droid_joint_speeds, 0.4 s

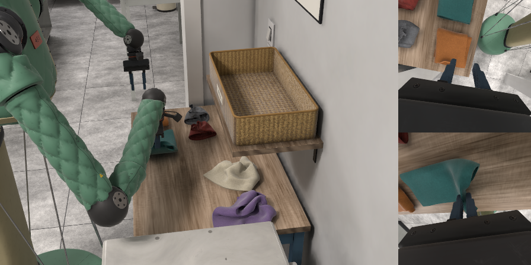R joints 30 25 -67 117 41 -95 72, 501 63 856, -1 15 -99, 4 -99 -15, 9. L joints 83 88 -120 129 84 -47 -54, 443 413 936, 1 -37 -93, -100 -1 0, 40. Torso joints 856. Base. Camera 495 -1550 1871, 9 85 -52, 99 -12 -3

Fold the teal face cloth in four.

[0.05, -0.08, -0.02, -0.01, 0.00, -0.15, 0.06, 0.96, 0.00, 0.00, 0.00, 0.01, -0.01, 0.00, 0.01, 0.64, 0.000, 0.000, 0.000, 0.000]
